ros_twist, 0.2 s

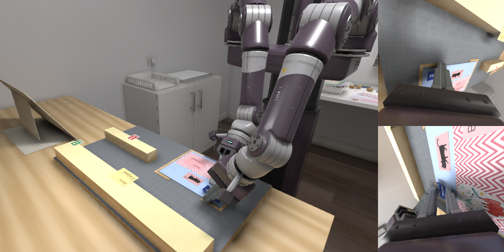R 516 64 46, 74 7 -66, -66 -7 -75, 24. L 561 74 36, 8 -54 -84, 4 -84 55, 0. Base. Camera 923 337 438, -66 -62 -42, -69 72 2

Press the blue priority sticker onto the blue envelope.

right_twist: {linear: {x: -0.038, y: -0.094, z: 0.075}, angular: {x: -0.01, y: 0.01, z: -0.02}}
right_gripper: {position: 0.026}
left_twist: {linear: {x: -0.002, y: 0.001, z: 0.001}, angular: {x: 0.00, y: 0.00, z: 0.00}}
left_gripper: {position: 0.000}
cmd_vel: {linear: {x: 0.000, y: 0.000}, angular: {z: 0.00}}
